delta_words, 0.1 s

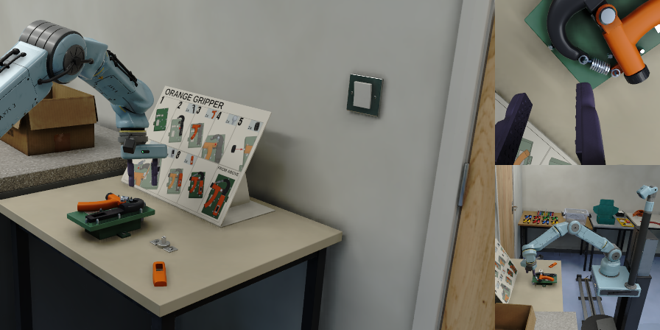R -242 449 1347, 7 97 -23, -95 0 -31, 42. Base. Camera 544, 2 28 96, 100 -6 0

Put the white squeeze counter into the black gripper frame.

R right 3 away 8 tipnear 5 cw 17 tipright 1 B500500500
